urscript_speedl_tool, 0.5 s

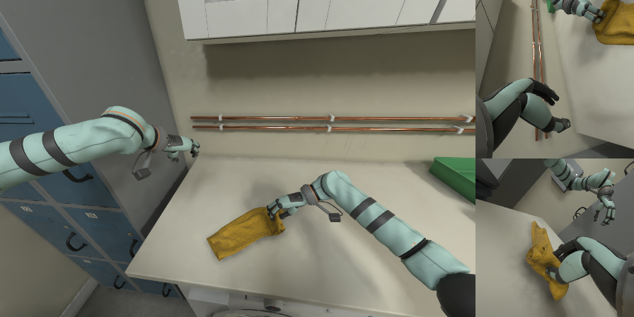R 107 452 330, -40 92 -1, -92 -40 -2, 5, tips 14 34 102, 19 51 104, 3 51 103. L -173 255 413, -21 81 54, -88 8 -46, 39, tips 12 -13 105, 18 -65 105, 3 -65 106. Base. Head 15 24. Camera 480, -2 54 84, 100 4 0

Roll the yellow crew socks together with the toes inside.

speedl(in_tool([0.000, 0.003, -0.001, 0.03, 0.00, 0.00]), a=5) # right
rq_move(255) # right
set_thumb([0.001, 0.004, -0.002]) # right
set_index([0.000, -0.004, -0.001]) # right
set_middle([0.001, -0.005, 0.001]) # right
speedl(in_tool([0.000, 0.000, 0.000, 0.00, 0.00, 0.00]), a=5) # left
rq_move(131) # left
set_thumb([0.000, 0.000, 0.000]) # left
set_index([0.000, 0.000, 0.000]) # left
set_middle([0.000, 0.000, 0.000]) # left
set_base([0.000, 0.000, 0.000])
set_head([0.00, 0.00])
